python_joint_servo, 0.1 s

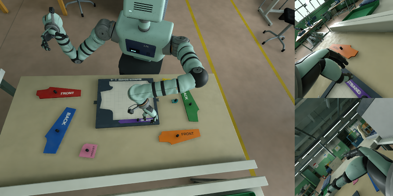R joints 29 39 66 137 -118 99 -121, 372 -350 1166, 39 91 10, 92 -40 3, 81, tips 13 -10 103, 18 89 104, 3 89 105. L joints 118 47 -99 102 -139 126 -58, 540 152 910, 20 -3 -98, -5 -100 2, 24, tips 13 -21 105, 20 -58 106, 5 -58 105. Torso joints 156. Base. Camera 833 121 1692, -48 -1 -88, -22 97 11
right.servo_j([0.507, 0.674, 1.150, 2.386, -2.052, 1.730, -2.116])
right.gripper.move(0.081)
right.move_thumb(0.013, -0.010, 0.103)
right.move_index(0.018, 0.089, 0.104)
right.move_middle(0.003, 0.089, 0.105)
left.servo_j([2.058, 0.823, -1.729, 1.784, -2.421, 2.198, -1.006])
left.gripper.move(0.024)
left.move_thumb(0.013, -0.021, 0.105)
left.move_index(0.020, -0.058, 0.106)
left.move_middle(0.005, -0.058, 0.105)
torso.move(0.156)
base.move(0.000, 0.000, 0.000)

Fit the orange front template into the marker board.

right.servo_j([0.506, 0.674, 1.151, 2.383, -2.052, 1.730, -2.118])
left.servo_j([2.086, 1.017, -1.821, 1.995, -2.573, 2.060, -1.033])
left.move_thumb(0.012, -0.022, 0.105)
